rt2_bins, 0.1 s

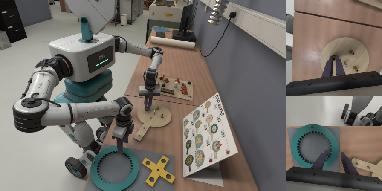R 424 -221 54, -1 0 -100, -16 99 0, 56. L 397 119 38, 0 0 -100, 80 60 0, 11. Base. Camera 690 -639 730, -32 74 -59, 89 45 8

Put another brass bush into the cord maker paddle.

0 128 128 128 128 128 128 143 128 128 126 128 128 128 255 128 128 128
